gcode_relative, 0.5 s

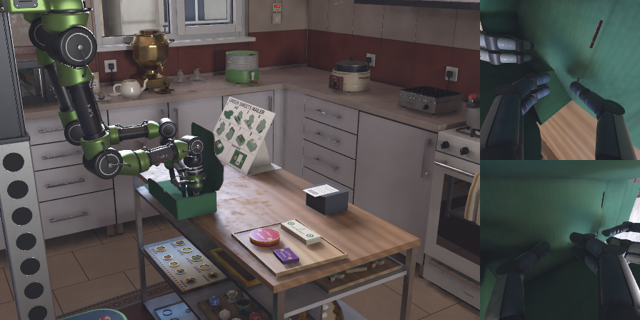R 466 -80 830, 2 53 -85, -4 85 53, 29, tips 0 -24 145, 12 23 146, -12 23 147. L 484 45 843, 12 -66 -74, -13 73 -67, 30, tips 0 24 145, 12 -23 146, -12 -23 147. Base. Camera -244 -1893 1631, 43 84 -32, 89 -46 0

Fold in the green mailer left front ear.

T1 G91 G1 X0.0 Y0.0 Z0.0 A0.0 B0.0 C0.0 S55.2
T2 G91 G1 X-4.4 Y18.7 Z0.0 A-0.1 B-0.2 C-3.6 S30.8
